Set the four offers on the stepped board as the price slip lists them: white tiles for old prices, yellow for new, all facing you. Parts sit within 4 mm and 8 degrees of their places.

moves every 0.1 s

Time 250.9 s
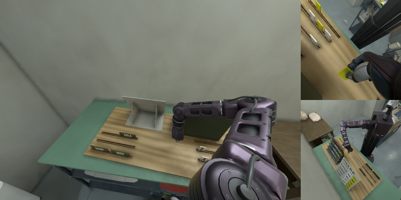C539 R539639332501594534498534406000t513533605i520545606m505545606r491535547l482535543e587559306

B511514505
hold
hold
hold
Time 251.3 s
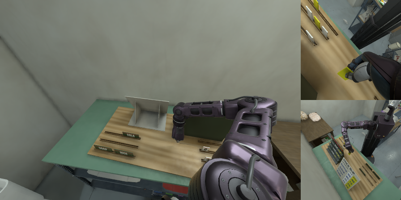C539 R539639332500594534498534406000t513533605i520545606m505545606r491535547l482535543e584560307

hold
hold
hold
hold
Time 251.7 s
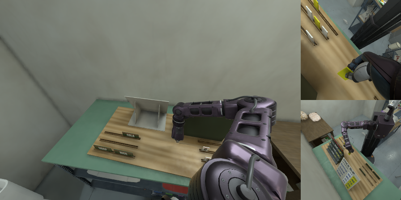C539 R538639332500594534498534406000t513533605i520545606m505545606r491535547l482535543e584559306

hold
R498495499501505500500
R495490499502510500500
R492487500503518501500
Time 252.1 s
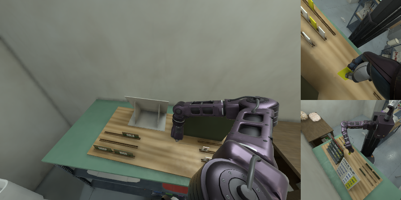C539 R537636332503593535490536407000t513533605i520545606m505545606r491535547l482535543e584559306

R490488500503525501500
R488488501504531501500
R487488502504535500500
R488488503504536500500
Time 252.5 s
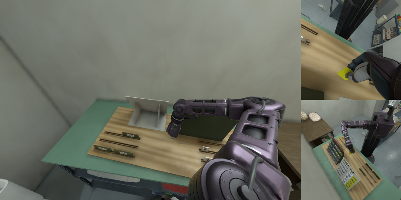C539 R534632333518592536452540422000t513533605i520545606m505545606r491535547l482535543e586559304

R489487504503537500500
R490484505502537501500
R491482506501538502500t502510497m500494496r500501500
R493479507500538503500
